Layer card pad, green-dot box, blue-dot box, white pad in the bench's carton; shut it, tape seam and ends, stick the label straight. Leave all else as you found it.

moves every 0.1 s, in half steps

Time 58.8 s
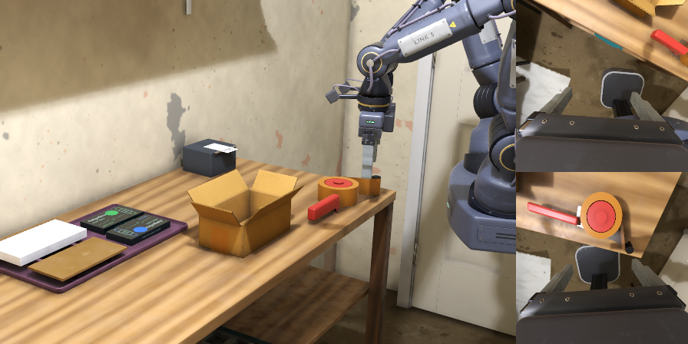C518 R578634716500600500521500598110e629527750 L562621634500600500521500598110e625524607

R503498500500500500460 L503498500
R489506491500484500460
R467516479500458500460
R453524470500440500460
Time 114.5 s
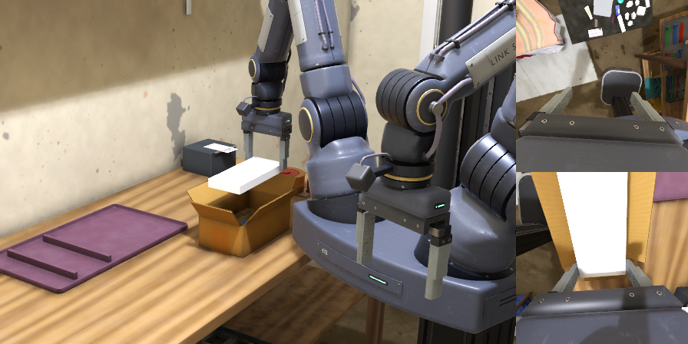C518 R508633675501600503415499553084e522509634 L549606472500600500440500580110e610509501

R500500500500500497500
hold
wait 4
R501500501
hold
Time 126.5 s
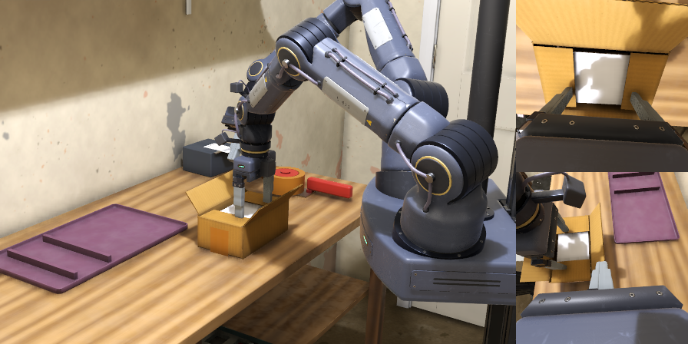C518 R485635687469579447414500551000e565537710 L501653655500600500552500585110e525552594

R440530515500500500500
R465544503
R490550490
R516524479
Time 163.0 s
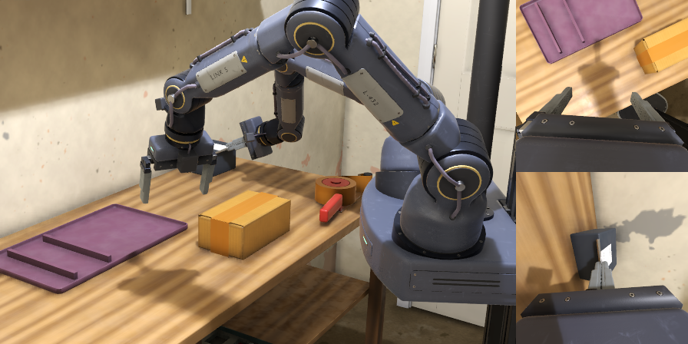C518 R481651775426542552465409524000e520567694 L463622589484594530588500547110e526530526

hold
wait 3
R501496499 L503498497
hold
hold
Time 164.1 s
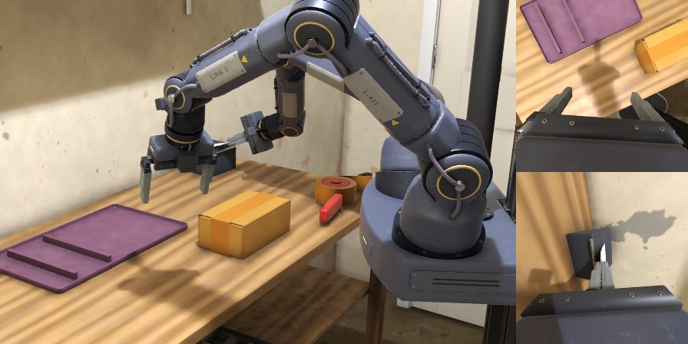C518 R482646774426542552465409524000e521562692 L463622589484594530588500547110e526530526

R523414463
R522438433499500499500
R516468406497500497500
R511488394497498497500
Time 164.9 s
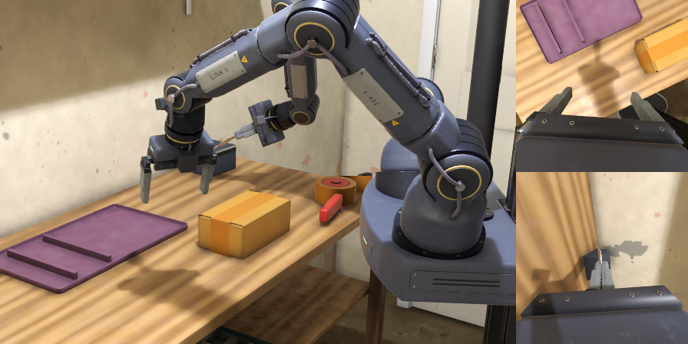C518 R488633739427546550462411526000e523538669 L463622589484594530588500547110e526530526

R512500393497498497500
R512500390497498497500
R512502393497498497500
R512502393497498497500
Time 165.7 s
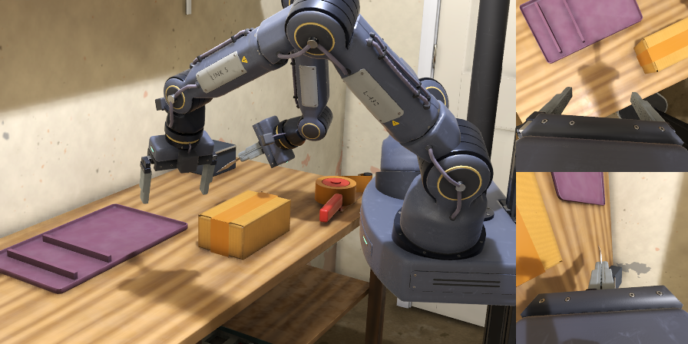C518 R493634689429552547456415528000e527530634 L464622589484594530588500547110e526530526

R512500393
R512500393497500497500
R512502393496500496500
R514502394497498497500
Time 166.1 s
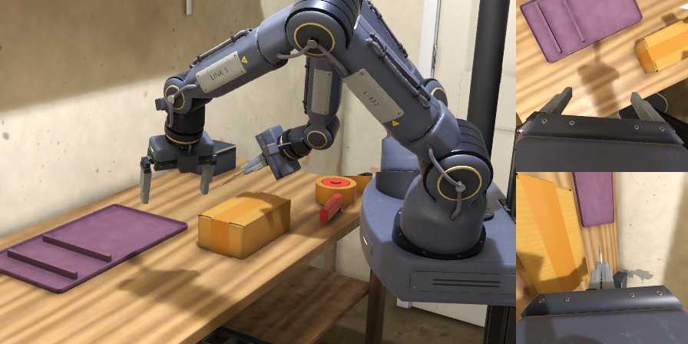C518 R495634668430555545454417530000e540528611 L464622588484594530588499547110e526530526

R512500401499498496500
R508500438
R504500477
hold
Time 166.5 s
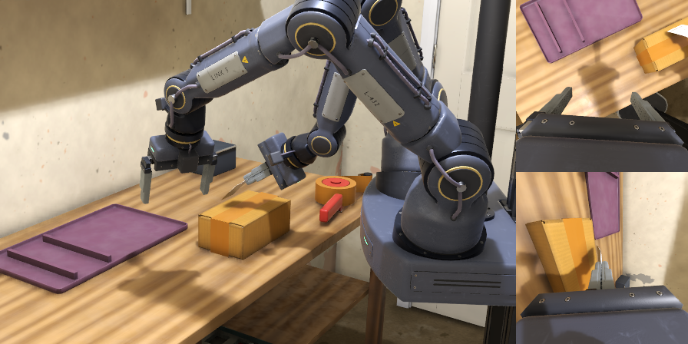C518 R497634650431557544452418530000e552529598 L464622588484594531588499547110e526530526

L501500501
hold
hold
R501498504
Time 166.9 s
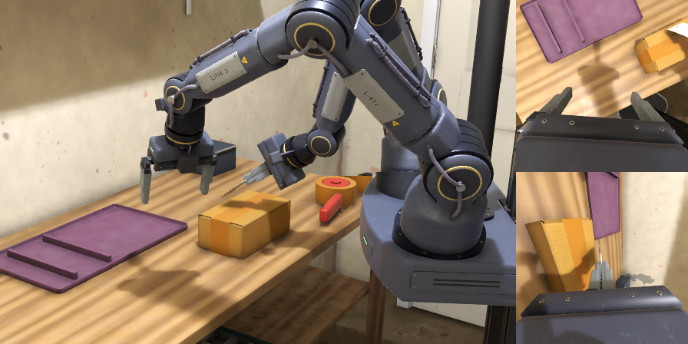C518 R497634651431557544452418530000e552529598 L464622588484594531588499547110e526530526

R500500506
R501500504
hold
hold
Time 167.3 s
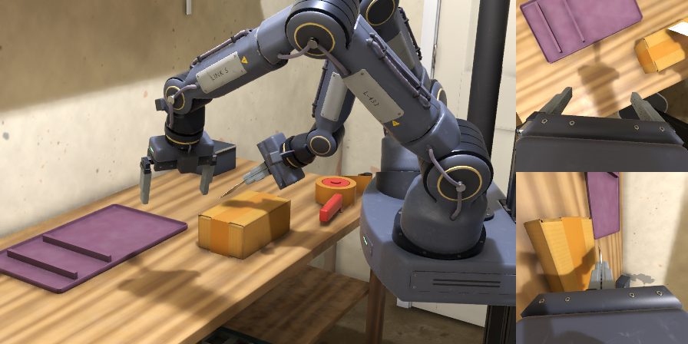C518 R497634651431557544452418530000e551529599 L463622588484594531588500547110e526530526

R503512500
R507528499
R510532496
R514528492
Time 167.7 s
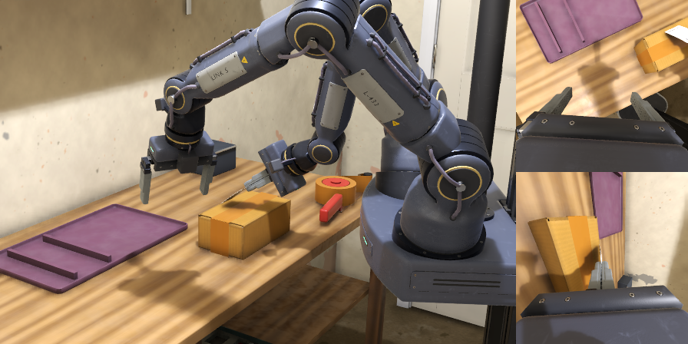C518 R498638651431557544452418530000e547533596 L464622588484594531588500547110e526530526

R517528492
R516530493
R510530496
R507526499499498501517
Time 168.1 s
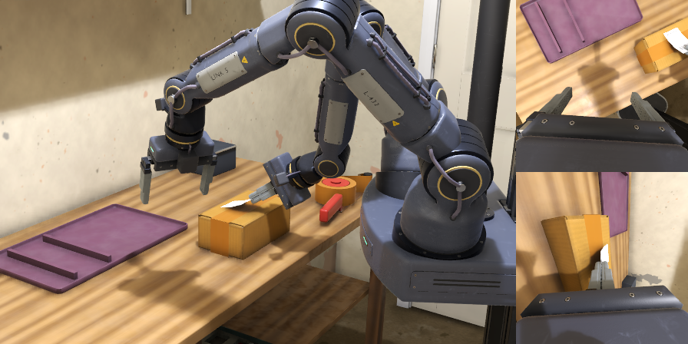C518 R501646649431557544452418530000e544541592 L464622588484594531588500547110e526530526

R504516499
hold
R503500500
hold
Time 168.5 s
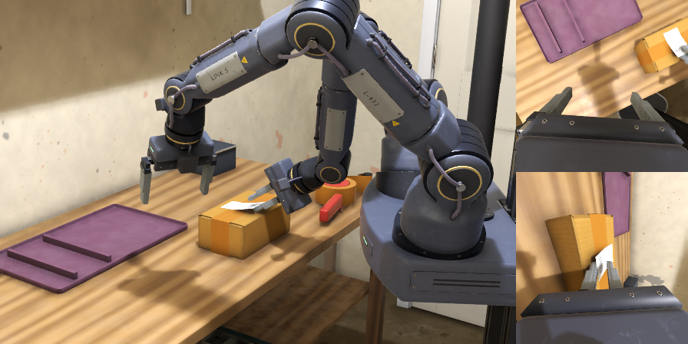C518 R501648649430557543452418530017e542543591 L464622588484594531588500547110e526530526

hold
hold
hold
R503498500
R513496493
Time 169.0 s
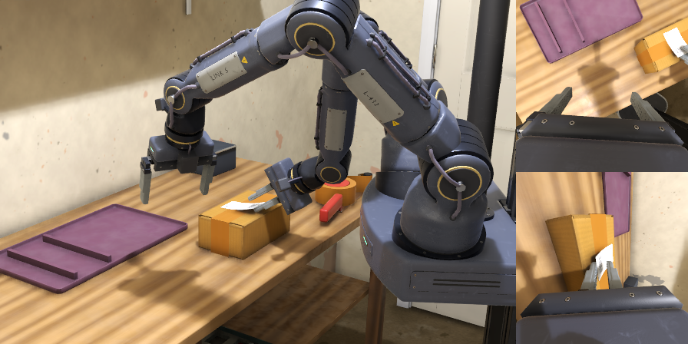C518 R501648649430557543452418530017e542543591 L463622588484594531588499547110e526530526

R523494487
R529494484
R529494487
R517496492
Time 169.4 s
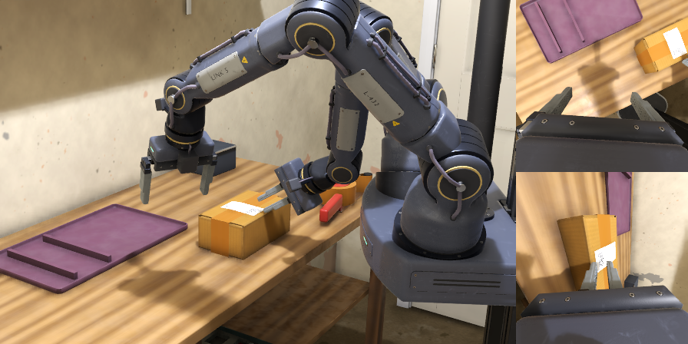C518 R507647645430557543452418530017e548542588 L464622588484594531588499547110e526530526

hold
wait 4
R503500500
hold
hold
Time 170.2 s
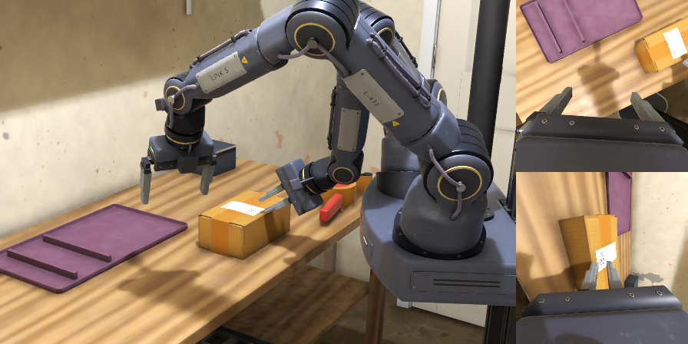C518 R507647645430557543452418530017e548542587 L464622588484594531588499547110e526530526

hold
R487498509501502499483
R474496519
R467494523
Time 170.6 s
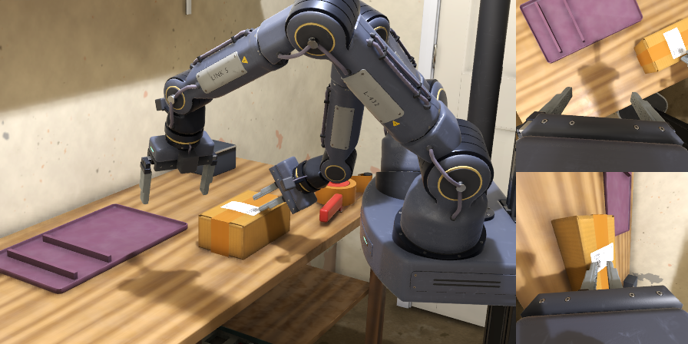C518 R503646648431557544451418530017e546542589 L464622588484594531588500547110e526530526

R471498522
R484516512
R497530503
R503522500
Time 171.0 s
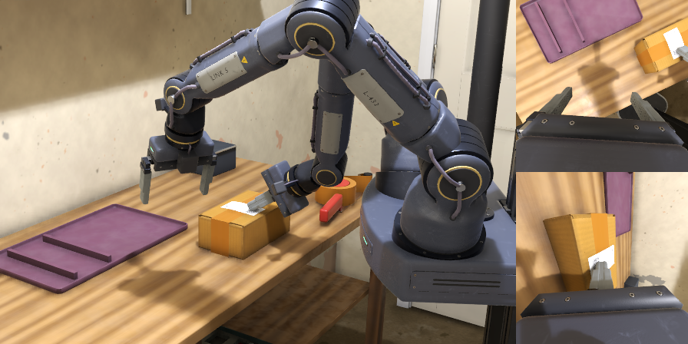C518 R499650650431557544452418530000e540545591 L463622588484594531588500547110e526530526

hold
R501494501499500499500
R498488504
R477488516
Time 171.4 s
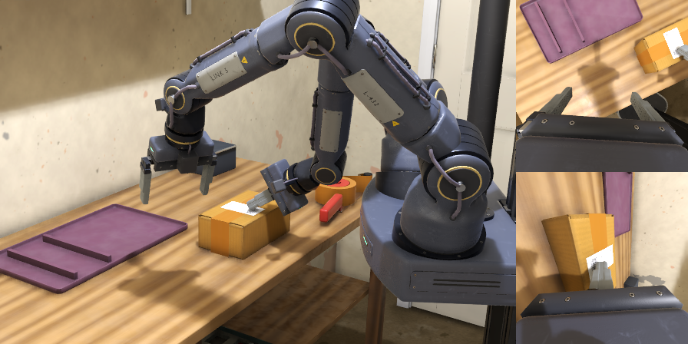C518 R499649650431557544451418530000e540544592 L464622588484594531588499547110e526530526

R461494528
R469506523 L501498501
R491514508
R503510500
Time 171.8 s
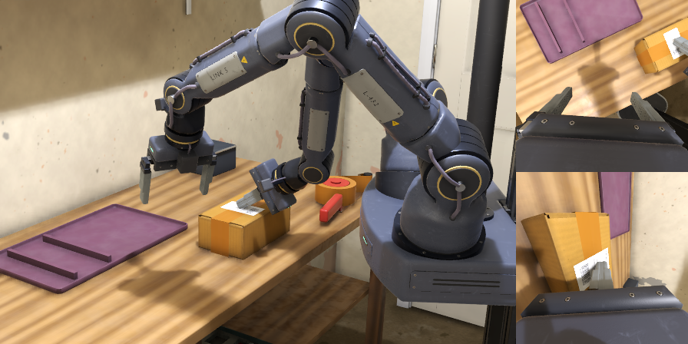C518 R493650654431557544451418530000e535545596 L463622588484594531588500547110e526530526

hold
R503494500
R499488501
R478486515
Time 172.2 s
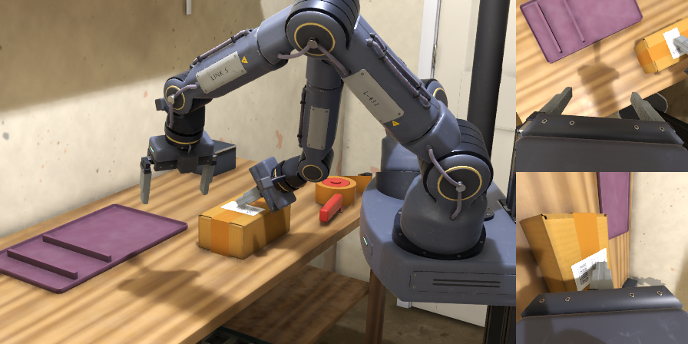C518 R493649654431557544451418530000e536544596 L464622588484594531588499547110e526530526

R459494527
R471508522
R491516508
R501510499
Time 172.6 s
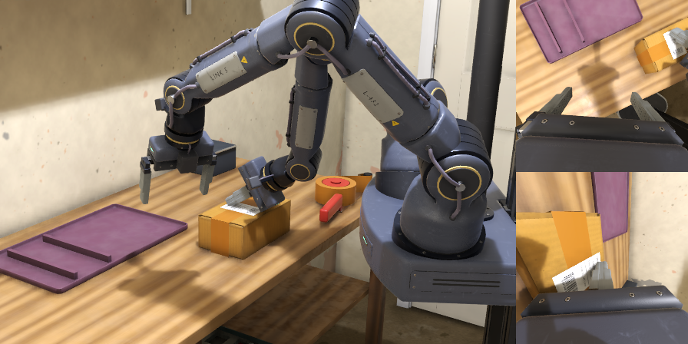C518 R487650658431557544452418530000e531545600 L464622588484594531588499547110e526530526

R504496499
R510464499
R517430501500500500540
R526422519500500500540e548418540
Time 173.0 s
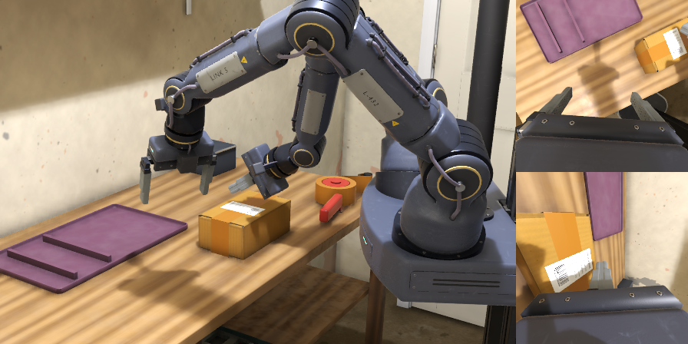C518 R489640658431557544451418530000e537537601 L464622588484594531588499547110e526530526

R535430544500500500540e535424563
R539440557500500500540
R540444561500500500540
R542444562500500503540
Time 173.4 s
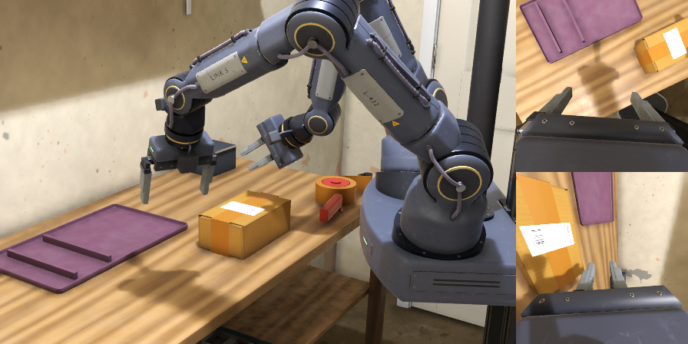C518 R498627670431558543451418530035e545521617 L464622588484594531588499547110e526530526

R540448558501500501540
R527468535500500500540
R510490510500500500540
R500498500501502501539
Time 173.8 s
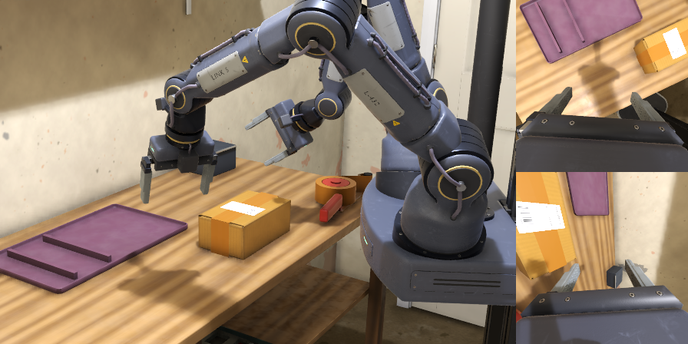C518 R502622676431558543451418530092e553513629 L464622588484594531588500547110e526530526

hold
R500498500500500500500
hold
R503498500
